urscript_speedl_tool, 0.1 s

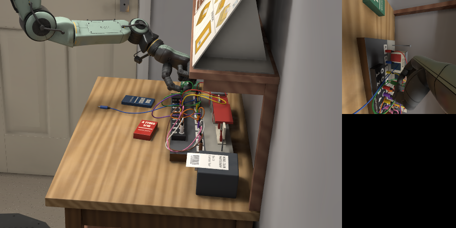R 83 764 1756, 24 64 -73, 95 0 31, 0, tips 23 40 129, 25 63 132, 8 54 77, -14 51 68. Camera 866, 2 44 90, 100 -5 0

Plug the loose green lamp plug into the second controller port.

speedl(in_tool([0.032, -0.004, 0.025, 0.00, 0.00, 0.00]), a=5)
rq_move(255)
set_thumb([0.000, 0.000, 0.000])
set_index([0.000, 0.000, 0.000])
set_middle([0.000, 0.000, 0.000])
set_ring([0.000, 0.000, 0.000])
